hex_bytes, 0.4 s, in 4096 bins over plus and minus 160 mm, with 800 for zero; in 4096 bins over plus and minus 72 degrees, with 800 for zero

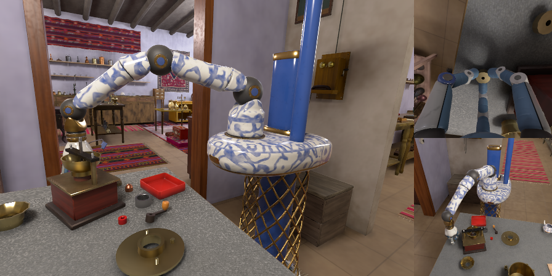R -428 332 716, 2 100 -1, 38 -2 -92, 20, tips 0 -17 146, 16 9 146, -16 9 146. Base. Camera 1140, 1 22 98, 100 -4 0

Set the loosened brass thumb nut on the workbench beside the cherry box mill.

8007FF812800800807D1580077483089385C84075C863845800800800
